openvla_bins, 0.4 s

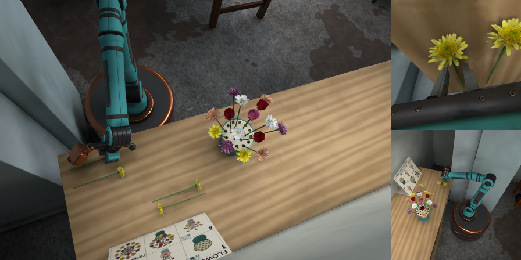R -405 122 1130, -50 45 74, 34 89 -31, 28. Base. Camera 1968, 11 -37 -92

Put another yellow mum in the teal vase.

125 131 133 128 128 128 65 128 128 128
